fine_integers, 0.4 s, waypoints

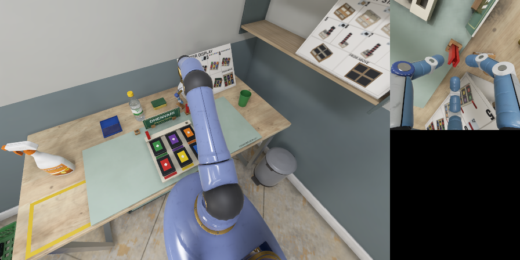R 652 -170 115, 0 2 -100, 100 1 0, 38, tips 0 -27 146, 23 13 147, -23 14 147. Base. Camera 5 116 780, 52 -28 -81, -47 -88 0
65211,-17029,11531,-21992,-22284,-208,3794,0,-2738,14645,2312,1334,14693,-2320,1351,14684,0,0,0

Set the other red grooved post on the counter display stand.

65121,-17207,5263,-22193,-22169,-128,3801,0,-2740,14640,2244,1310,14689,-2251,1326,14680,1,1,0
